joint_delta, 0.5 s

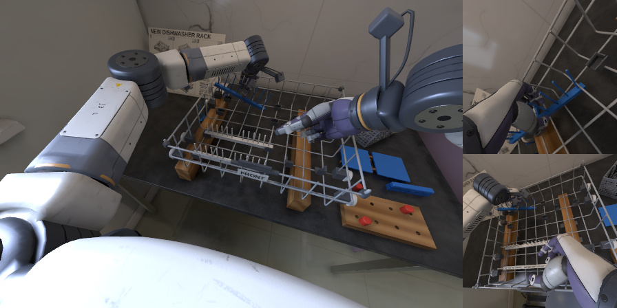R joints 86 47 -62 132 83 -76 128, 415 -19 259, -14 81 -57, 84 -20 -50, 27, tips 16 18 125, 15 76 126, 7 43 74, -10 40 66, -21 39 60. L joints 95 18 -97 62 59 -69 37, 751 140 131, 4 34 -94, -99 14 1, 26, tips 15 -27 124, 21 -68 126, 4 -68 125, -13 -68 121, -28 -70 109. Torso joints 565. Base. Camera 122 22 509, 59 17 -79, 28 -96 0

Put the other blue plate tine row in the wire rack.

R501500501499502499500501t500500500i500501500m500500500r500500500l500500500 L487511483506495526513499t500500500i501500500m500500500l500500500 T499 B500500500
